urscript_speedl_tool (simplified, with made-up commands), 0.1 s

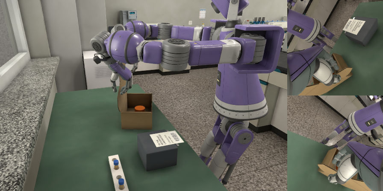R -99 334 1167, -29 94 -19, 95 27 -13, 32, tips 15 22 125, 21 69 126, 4 69 125, -12 69 122. L -112 333 844, -27 94 23, -96 -27 -2, 14, tips 16 -33 124, 21 -62 125, 4 -62 125, -12 -63 122. Base. Camera 1455, 0 39 92, 100 1 0

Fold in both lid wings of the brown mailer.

right: speedl(in_tool([0.004, 0.007, 0.022, 0.00, 0.00, 0.00]), a=5)
right: rq_move(207)
right: set_thumb([0.000, 0.018, 0.000])
right: set_index([0.000, -0.023, 0.001])
right: set_middle([0.000, 0.011, 0.001])
right: set_ring([0.000, -0.041, 0.000])
left: speedl(in_tool([0.005, -0.008, 0.023, 0.00, 0.00, 0.00]), a=5)
left: rq_move(214)
left: set_thumb([0.000, 0.000, 0.000])
left: set_index([0.000, 0.000, 0.000])
left: set_middle([0.000, 0.000, 0.000])
left: set_ring([0.000, 0.000, 0.000])
set_base([0.000, 0.000, 0.00])
